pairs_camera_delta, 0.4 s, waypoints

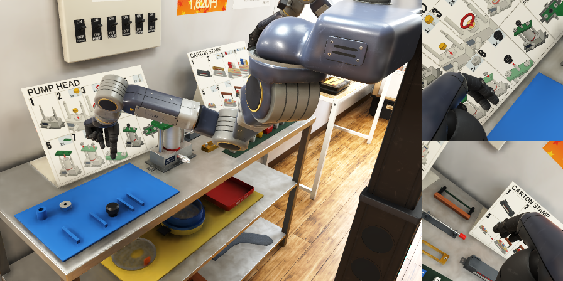R 183 -308 1254, -7 89 46, -78 -34 53, 96, tips 15 -12 123, 21 106 124, 4 106 125, -13 107 122, -28 104 102. L -287 23 1027, -7 88 46, 51 43 -74, 52, tips 15 -13 124, 24 -80 126, 6 -80 126, -10 -40 66, -21 -40 59. Base. Camera 643, 7 -88 -46

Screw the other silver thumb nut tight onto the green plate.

R: position x=+0 y=+0 z=+0 | L: position x=-97 y=+108 z=-73 rotation rx=+0.7 ry=-12.9 rz=-6.6 grip=+1 thumb thumb_x=+0 thumb_y=+0 thumb_z=+0 index index_x=+0 index_y=-1 index_z=+0 middle middle_x=+0 middle_y=+0 middle_z=+0 ring ring_x=+0 ring_y=+0 ring_z=+0 little little_x=-1 little_y=+0 little_z=+0 | base forward=+0 left=+0 turn_left=+0.0
